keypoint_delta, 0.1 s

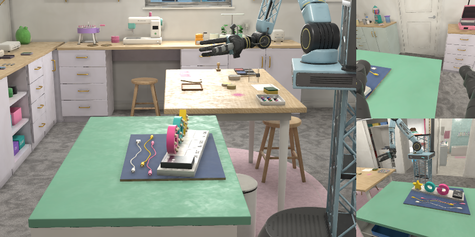R 151 304 2539, -94 13 -31, -30 9 95, 152, tips 0 -89 176, 30 124 157, 0 86 179, -30 124 157. Camera 1445, 0 25 97, 100 1 0

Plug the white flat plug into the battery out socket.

R481499472500542521509507488t500510500i500501500m500490500r500501499
